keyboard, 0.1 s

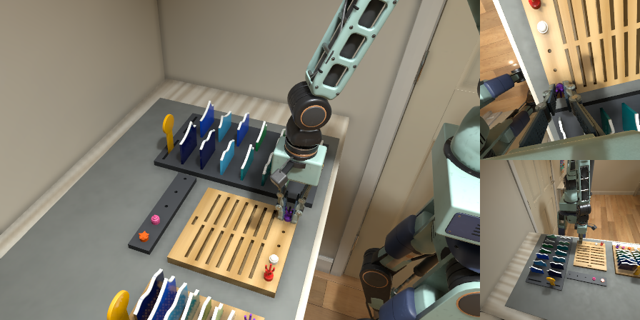R 133 636 568, 0 100 1, -95 0 33, 17. Base. Camera 688, 2 65 76, 100 -4 0

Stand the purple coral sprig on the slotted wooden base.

> r3 z10
